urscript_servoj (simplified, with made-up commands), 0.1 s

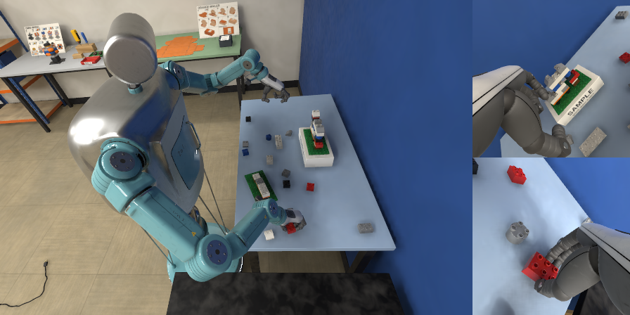R joints 53 31 -90 85 19 -46 66, 489 -117 24, 0 0 -100, 96 28 0, 26, tips 15 25 124, 21 65 126, 4 67 125. L joints 21 51 0 119 52 -89 15, 452 360 290, -1 0 -100, -99 15 1, 31, tips 16 -15 107, 16 -79 108, 6 -44 74. Torso joints 396. Base. Camera 402 -613 926, -12 70 -70, 99 6 -11
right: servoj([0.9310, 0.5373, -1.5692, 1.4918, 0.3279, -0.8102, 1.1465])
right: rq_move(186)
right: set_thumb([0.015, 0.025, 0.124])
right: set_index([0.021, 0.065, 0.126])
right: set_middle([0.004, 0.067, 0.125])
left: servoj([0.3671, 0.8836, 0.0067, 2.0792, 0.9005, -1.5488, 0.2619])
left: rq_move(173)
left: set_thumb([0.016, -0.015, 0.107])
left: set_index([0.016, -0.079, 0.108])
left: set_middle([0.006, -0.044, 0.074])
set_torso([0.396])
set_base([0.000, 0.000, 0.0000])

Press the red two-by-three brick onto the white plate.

right: servoj([0.9833, 0.5640, -1.5726, 1.6079, 0.3655, -0.9030, 1.1553])
right: rq_move(224)
right: set_thumb([0.017, 0.048, 0.117])
right: set_index([0.020, 0.048, 0.120])
right: set_middle([0.004, 0.060, 0.123])
left: rq_move(174)
left: set_thumb([0.015, -0.015, 0.107])
left: set_index([0.016, -0.078, 0.108])
set_base([0.000, 0.000, -0.0001])
